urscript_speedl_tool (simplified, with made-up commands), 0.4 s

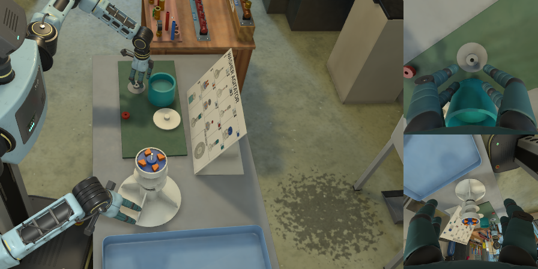R -104 1175 639, 16 91 39, -93 0 38, 112, tips 19 -66 131, 19 66 131, -19 66 131, -19 -66 131. L -82 1443 1378, -2 100 -1, 38 1 93, 42, tips 18 29 131, 19 -29 131, -19 -29 131, -19 29 131. Base. Camera 1516, 9 79 61, 99 -12 0

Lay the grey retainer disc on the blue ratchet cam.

right: speedl(in_tool([0.000, 0.000, 0.000, 0.00, 0.00, 0.00]), a=5)
right: rq_move(0)
right: set_thumb([0.000, 0.000, 0.000])
right: set_index([0.000, 0.000, 0.000])
right: set_middle([0.000, 0.000, 0.000])
right: set_ring([0.000, 0.000, 0.000])
left: speedl(in_tool([0.000, 0.000, 0.005, 0.00, 0.00, 0.00]), a=5)
left: rq_move(159)
left: set_thumb([0.000, 0.000, 0.000])
left: set_index([0.000, 0.000, 0.000])
left: set_middle([0.000, 0.000, 0.000])
left: set_ring([0.000, 0.000, 0.000])
set_base([0.000, 0.000, 0.000])
